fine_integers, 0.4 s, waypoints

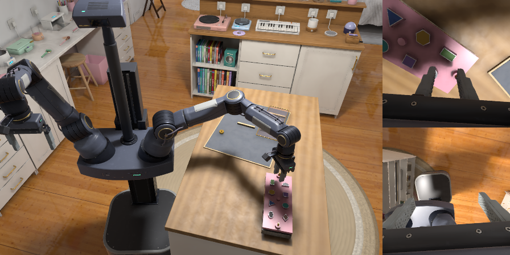R 396 -203 1284, 0 0 -100, 0 -100 0, 110. L 285 695 975, 0 1 -100, -96 -26 0, 36. Base. Camera 1144 317 1983, -76 1 -65, 2 100 -1
39647,-20286,128426,31411,-15,-31,11000,28506,69483,97520,-24924,19051,65,3621,0,0,0

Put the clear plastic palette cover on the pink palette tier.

39631,-20254,128426,31422,-15,-5,11000,20131,71128,97964,-28560,13012,47,3621,5,-4,2
